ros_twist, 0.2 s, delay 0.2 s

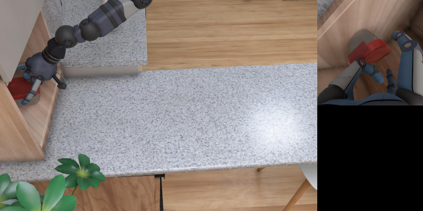R 129 -635 131, 0 -71 -70, 1 -70 71, 43, tips 0 27 97, 73 0 148, 0 86 147, -73 0 149. Base. Camera 936 -353 842, -64 15 -75, 23 97 0

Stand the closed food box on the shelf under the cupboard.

twist: {linear: {x: 0.000, y: 0.000, z: 0.010}, angular: {x: 0.00, y: 0.00, z: 0.00}}
gripper: {position: 0.042}
thumb: {thumb_x: 0.000, thumb_y: 0.001, thumb_z: 0.016}
index: {index_x: 0.000, index_y: 0.000, index_z: 0.000}
middle: {middle_x: 0.000, middle_y: 0.000, middle_z: 0.000}
ring: {ring_x: 0.005, ring_y: 0.000, ring_z: 0.001}
cmd_vel: {linear: {x: 0.000, y: 0.000}, angular: {z: 0.00}}
